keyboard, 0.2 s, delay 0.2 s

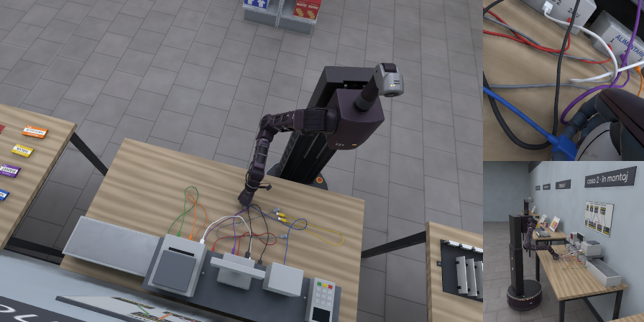R 114 1410 422, 8 100 -6, -55 -1 -83, 4, tips 15 26 90, 15 50 91, 5 36 57, -8 34 51, -17 33 47. Base. Camera 2210, 5 90 43, 100 -6 0

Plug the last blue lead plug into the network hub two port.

> a8 w14 i2 q13 j9 x4 ring 0 0 -1 little 0 0 -2
